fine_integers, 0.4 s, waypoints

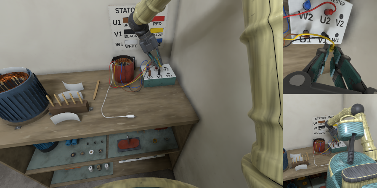R 783 -180 170, -9 -47 -88, -7 -88 48, 14. Camera 132 -10 547, 73 -9 -68, -12 -99 0
78298,-18025,16957,26413,-1286,-964,1357

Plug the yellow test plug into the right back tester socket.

82987,-21510,17860,27094,-5612,3299,0
